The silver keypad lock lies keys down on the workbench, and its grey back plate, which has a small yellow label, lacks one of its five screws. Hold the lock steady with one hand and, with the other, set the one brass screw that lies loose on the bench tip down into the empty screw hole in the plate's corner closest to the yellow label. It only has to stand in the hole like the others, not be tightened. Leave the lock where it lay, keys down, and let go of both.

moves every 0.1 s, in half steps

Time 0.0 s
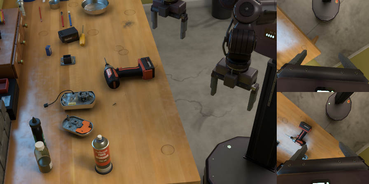C541 R524692552500600500580500439110e555617622 L565700466500600500580500439110e641626475

R504498501 L504498501
R502498501
R496498501498498501500
R487496502493496502500
R477494506491492503500
R466496508488490505500
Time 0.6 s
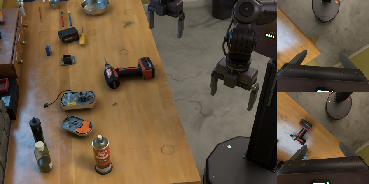C541 R521691552499600497581498441110e555619624 L565700466500600500580500439110e641626475

R455496509485486508500e488528526 L504500501
R448498513483484509500e484536533
R440502517482482511500e485540535
R433506519481478515500e483548535
R428512522482476518500e479556533
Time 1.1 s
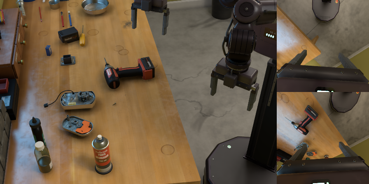C541 R504692556492597478590498457110e551630634 L565700466500600500580500439110e641626475

R424522523484474518500e476560530
R423534525488472519500e473566525
R425546521491470522500e471570520
R426556515494466525500e467574513
R430564510498462527500e463578505
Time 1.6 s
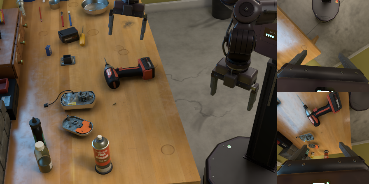C541 R482703561483592463598512484110e545648641 L565700466500600500580500439110e641626475

R437574502504460526500e458578493
R442580491510458528500e457570483
R447580482515454527500e452570471
R454578473520452529500e452566464
R459574464524450530500e453552456
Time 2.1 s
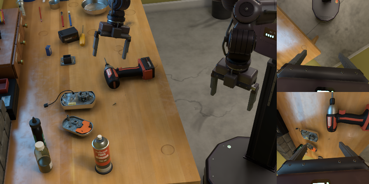C541 R465725558476590464589535528110e533667636 L565700466500600500580500439110e641626475

R462566461529448530500e455542449
R466556460530446530500e459534443
R467546458534446531500e461526442 Le493502504
R466532460537448530500e462518438
R464516460537450530500e465508437
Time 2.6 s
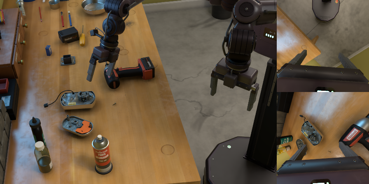C541 R455739547466591477551538577110e523675622 L565700466500600500580500439110e641625475

R468510467537454528500e471500443
R467498471535458528500e477494447
R469490478534464525500e480490448
R472484483533470523500e483490453
R473478485528474519500e488488459
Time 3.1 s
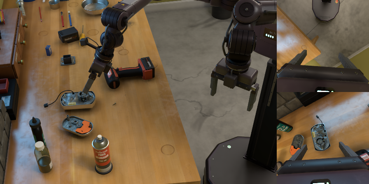C541 R445739539451587492510515598110e518674608 L565700466500600500580500439110e641626475

R481480488523478515500e491488468
R486482491519484514500e491494474
R491486495514490510500e494496479
R496492499507494504500e495496484
hold
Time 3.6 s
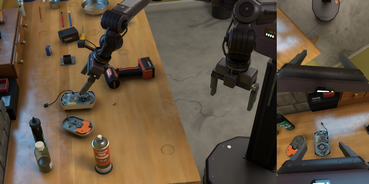C541 R440736537443582497495500600110e516671604 L565700466500600500580500439110e641625475

hold
hold
R504498501
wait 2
R506496502
hold
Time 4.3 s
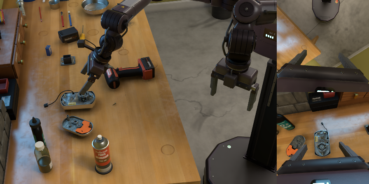C541 R441736537443582497495500600110e516671604 L565700466500600500580500439110e641626475

R506496500
hold
hold
hold
R501518498499500502491
R499540496
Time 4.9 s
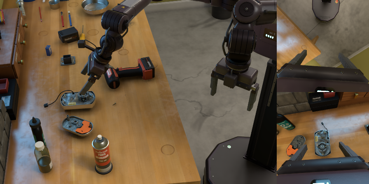C541 R441737536443582497495500600110e516672604 L565700466500600500580500439110e641626475

R497558495
R495568494
R493564496
R490550497
R492536500
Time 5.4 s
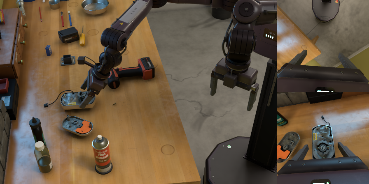C541 R438754535443582497495500600101e515676599 L565700466500600500580500439110e641626475

R494526500
R498514499
hold
hold
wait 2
R502496501500500500460
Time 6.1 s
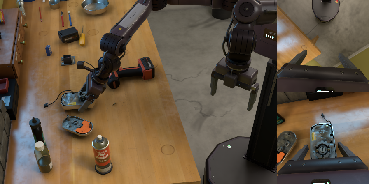C541 R437758535442582497495500600101e515678598 L565700466500600500580500439110e641626475

R502496501500500500460
R504498501500500500460
R504498501
hold
R504496501500500500460
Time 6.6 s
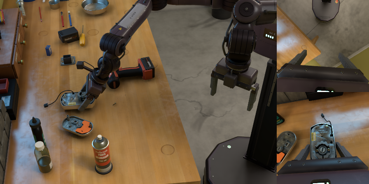C541 R437758535443582497495500600080e515678598 L565700466500600500580500439110e641626475

R504496501500500500460
R504496501500500500490
R504496501500500500490
R504496501500500500490
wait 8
R504494501
R504490501
R504486501
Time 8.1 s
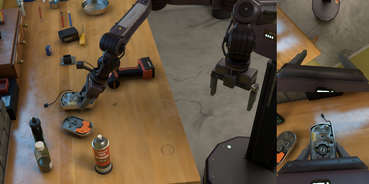C541 R437758535443582497495500600079e515678598 L565700466500600500580500439110e641626475

R504480499
R506478500
R509478499
R514478496
R517482493
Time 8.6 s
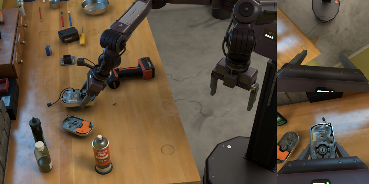C541 R438755535443582497495500600079e515677599 L565700466500600500580500439110e641626475

R524488489
R533492487
R541492483
R546494479
R554494473e496494484
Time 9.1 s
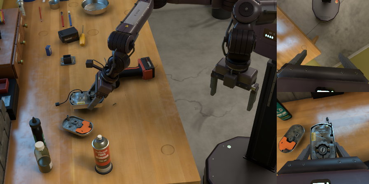C541 R448754530443582497495500600079e515676599 L565700466500600500580500439110e641626475

R559496470
R564494467
R569496465
R571494461499500502500
R573496460
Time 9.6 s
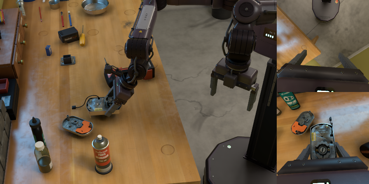C541 R465754520443582497495500600079e515676594 L565700466500600500580500439110e641625475

R577494459
R577494459
R577496461e500496446
R577496461e500480437
R575494460e502474432
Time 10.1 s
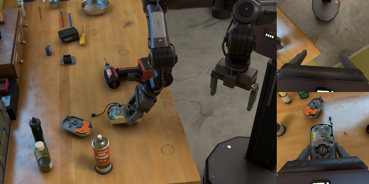C541 R484754509443582497495500600079e514675581 L565700466500600500580500439110e641625475

R570494463e507470429
R567494464e513466431
R562494467e516470434
R557496471e519472439
R551496476e520478443
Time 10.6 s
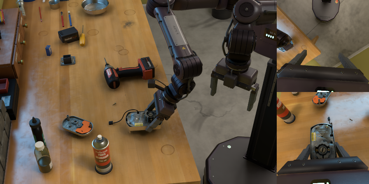C541 R502754499442582497495500600079e518667564 L565700466500600500580500439110e641625475

R544494478e519480451
R537496482e519480458
R529498486e520480462
R521502492e515490471
R514504494e511496478
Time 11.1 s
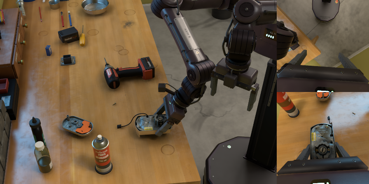C541 R510755495443582497495500600079e523661554 L565700466500600500580500439110e641625475

R511508497e510496482
R506508500e509496484
R504506501e509496486
R504502499e508494488
R504500501e508494488
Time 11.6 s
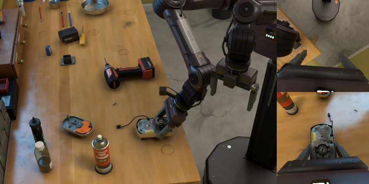C541 R510758494443582497495500600079e524660551 L565700466500600500580500439110e641625475

R504498501e505498491
Re502504494
R504498501
hold
hold
R504494501
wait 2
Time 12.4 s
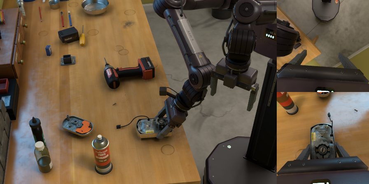C541 R510758495443582497495500600079e525659551 L565700466500600500580500439110e641625475

hold
R502498501500500500522
hold
hold
hold
hold
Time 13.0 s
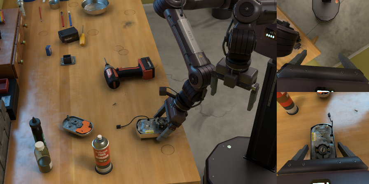C541 R510758494443582497495500600101e525659551 L565700466500600500580500439110e641625475

hold
hold
R504498501
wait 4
R506492502
R510478501
R516464501e507478496
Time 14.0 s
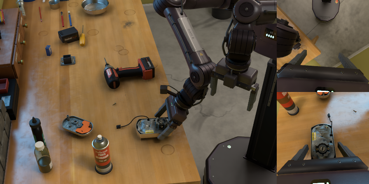C541 R511756495443582497495500600101e525658551 L565700466500600500580500439110e641625475

R521452500e517456493
R522450503e521448492
R520460502e519458493
R514474502e515476492
R506488502
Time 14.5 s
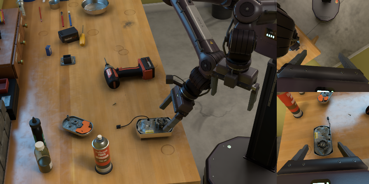C541 R516746495443582497495500600101e529647550 L565700466500600500580500439110e641625475

R502496501
hold
hold
hold
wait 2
R502500501
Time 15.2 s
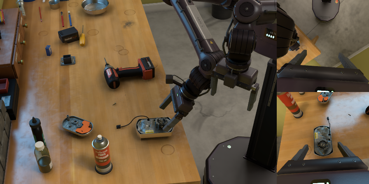C541 R516746495443582497495500600101e529647550 L565700466500600500580500439110e641625475

hold
hold
hold
R490486514498506499460
R473474527494514498460
R464472537489530496460
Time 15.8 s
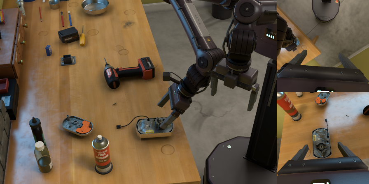C541 R513743497443582498500502600101e527646554 L565700466500600500580500439110e641625475

R460476540481548494500
R460482540477558493500e490492533
R463486539478562491460e496486528
R465488539476562490460e490498533
R464492541475562492460e484510539
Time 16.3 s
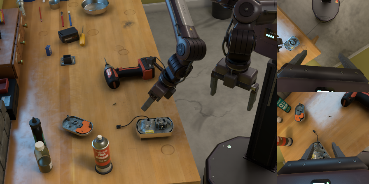C541 R501739508452587509552520583054e524644566 L565700466500600500580500439110e641625475

R462496543478562491468e481516540
R462496543478562491500e483518541
R462500541475562492500e485518543
R463504539475560492500
R463504539478560491500
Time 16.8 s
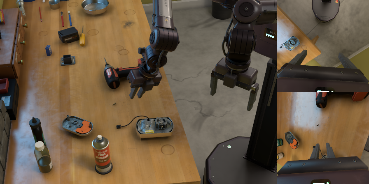C541 R490739519467594512590528534022e519649579 L565700466500600500580500439110e641625475

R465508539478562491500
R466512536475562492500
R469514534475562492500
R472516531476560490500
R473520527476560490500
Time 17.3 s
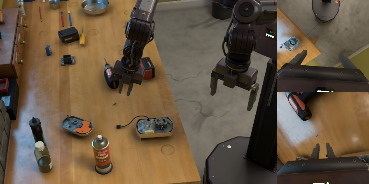C541 R481743528480598507595521477022e517656592 L565700466500600500580500439110e641625475

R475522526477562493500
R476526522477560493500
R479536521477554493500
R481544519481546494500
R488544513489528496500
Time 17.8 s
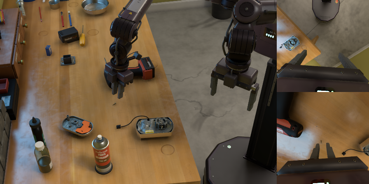C541 R473753535489599493566502425022e517664602 L565700466500600500580500439110e641625475

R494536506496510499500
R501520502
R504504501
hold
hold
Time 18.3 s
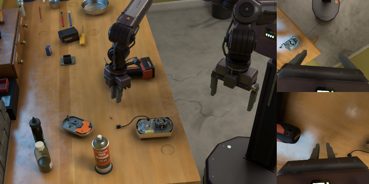C541 R472758536489599492562500422022e516666602 L565700466500600500580500439110e641625475

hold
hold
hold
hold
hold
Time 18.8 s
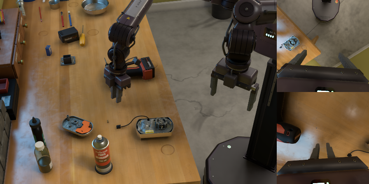C541 R472758536489599492563500422022e516666602 L565700466500600500580500439110e641625475

R502496507500512500500
R501496517500526500500
R498498541500538500500
R494496561500548500500e508504530
R491496570498550499500e510504535
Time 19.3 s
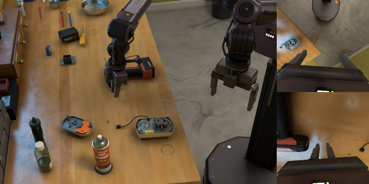C541 R470758546487599495534500406022e518667608 L565700466500600500580500439110e641625475

R494500567500544500500
R495506549500532500500
R499508531500520500500
R504510516500510500500
R504510507
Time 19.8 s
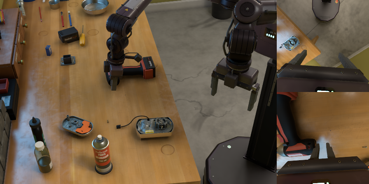C541 R468758555486599497513499401022e520669614 L565700466500600500580500439110e641625475

hold
hold
R505496485499500502500
R504484466497498510500
R497472447487494529500
R494468444479492548500
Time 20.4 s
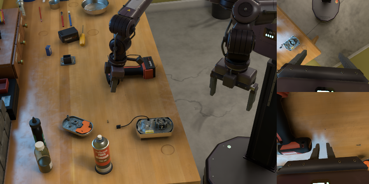C541 R468756550480598496514499401022e520669615 L564700466500600500580500439110e641626475

R491466447472492556500
R489466448466496556500
R487468448461504553500
R487470446456512549500
R488472444452520540500
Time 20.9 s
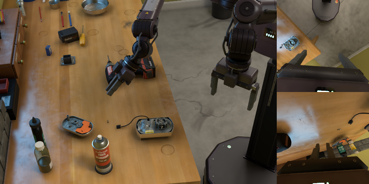C541 R464747533433567468519474405022e527675628 L565700466500600500580500439110e641625475

R491474447449528528500
R492480451450538514500
R494486458454540500500e468502440
R499492470468528494500e479506454
R502500488485516493500e488506471
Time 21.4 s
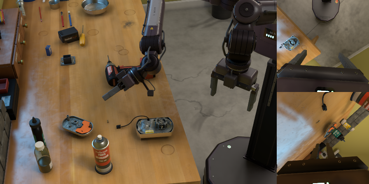C541 R461743522417546470495439421022e521676617 L565700466500600500580500439110e641626475

R502496494493510496500e491506481
R501498496495510496500e493512481
R502498494495510494500e495520484
R504500489495508494500e496528486
R503498490493508496500e499534496
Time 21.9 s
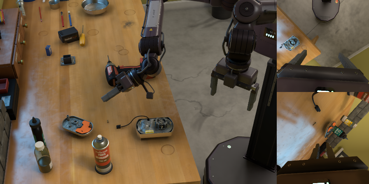C541 R461743519416549475485435425022e520680614 L565700466500600500580500439110e641625475

R501498496494508494500e505540497
R502498494495508494500e506548494
R502496494495510496500e506552494
R502498494494512494500e509558490
R500500494493514489500e516572482
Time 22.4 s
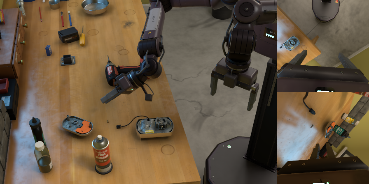C541 R461744518417552480474432431022e522692613 L565700466500600500580500439110e641625475

R502502494492518485500e519582472
R502502494493520483500e519580460
R502500494493518483500
R502500492493520481500
R501502490494528473500
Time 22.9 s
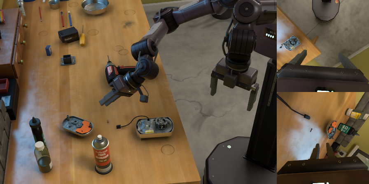C541 R461745516424564490452434442022e528713603 L565700466500600500580500439110e641625475

R504508489492534464500e553594368
R509512486495536456500e560570347
R513516485499536449500e546530351
R515518486500534446500e524490374
R516516488502534444500e498462403
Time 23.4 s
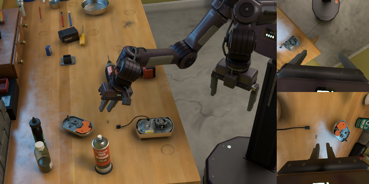C541 R462751513459591507413463467022e541728566 L565700466500600500580500439110e641625475

R516518488504530445500
R514524488505526449500
R510530488502518465500
R506532494500508485500
R504520499
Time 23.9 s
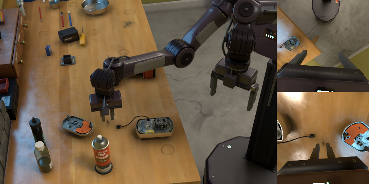C541 R465759509499599514401501485022e536716554 L565700466500600500580500439110e641625475

R504504501
R504498501
hold
hold
R502502499
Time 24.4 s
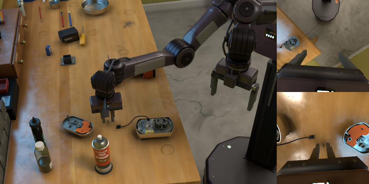C541 R465760509499599514401501485022e536716554 L565700466500600500580500439110e641625475

R502508494
R502510494
R502508499499500502500
R504504501
R506500502
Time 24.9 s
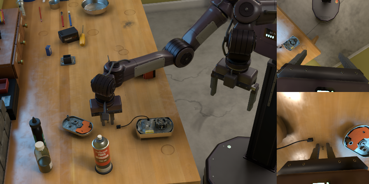C541 R464763508498599514401500485022e536716554 L565700466500600500580500439110e641625475

hold
hold
hold
R504502501
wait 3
R506502502500500500478
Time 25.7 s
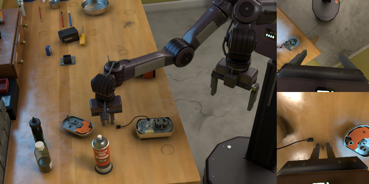C541 R464763508498599514401500485022e535715554 L565700466500600500580500439110e641625475

hold
hold
hold
hold
hold
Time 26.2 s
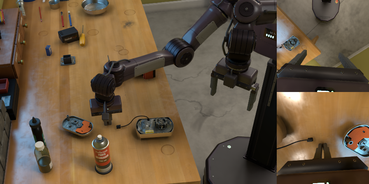C541 R464763508498599514401500485006e536716554 L565700466500600500580500439110e641625475

hold
hold
hold
hold
R506480500499490502500 L504498501500500500491
R509460499499480504500
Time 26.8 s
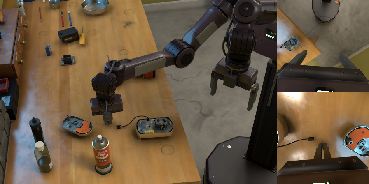C541 R465761508496599513402499480006e536716554 L565700466500600500580500439110e641625475

R507456498495464509500
R507464496495448511500
R506470495494438513500
R504474493495436515500
R507478492497436516500e508508502
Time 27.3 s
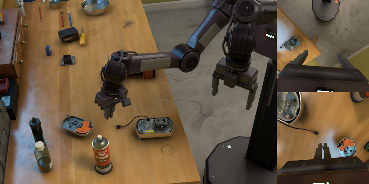C541 R465753506480598502427486434006e541722555 L565700466500600500580500439101e641625475

R506478494501436517500
R508478494502436520500
R511480493504436520500
R511480493506438521500e508516515 L504500501
R511480493508438521500e509520524
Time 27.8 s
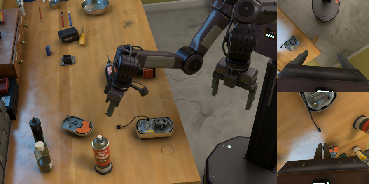C541 R467747504464592488482480404006e545727556 L565700466500600500580500439101e641625475

R511480493510438522500e506520527
R511482493509440524500e503518530 L504500501499502502500
R511484493511440526500e502518534 L504500501498514501500e500496506
R513484491513440527500e500516535 L504500501497528503500
R513482491515440527500e495510538 L501500502494542505500
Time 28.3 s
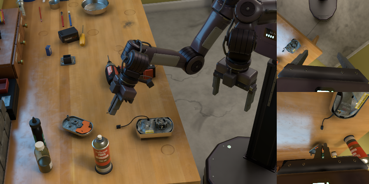C541 R469743502454584474542494409006e548733564 L565700466498600498570500428101e642624476

R513484491516442528500e493508544 L499502502493554504500
R515486492516442530500 L498504501491562503500
R515486492516442530500 L497506503490564505500
R515486492516444530500 L496506507490564505500e511488505
R516488490517444532500 L493508508490564505500e510488509
